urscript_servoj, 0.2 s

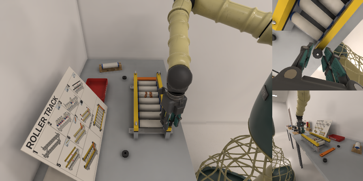R joints 102 20 69 126 -91 -70 153, 491 79 106, 0 1 -100, -76 -65 0, 37. Torso joints 687. Base. Camera 466 578 665, 26 -73 -63, -93 -36 2
servoj([1.7723, 0.3518, 1.2049, 2.1936, -1.5866, -1.2161, 2.6667])
rq_move(170)
set_torso([0.687])
set_base([0.000, 0.000, 0.0000])

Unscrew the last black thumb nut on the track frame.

rq_move(254)
set_base([0.000, 0.000, 0.0004])
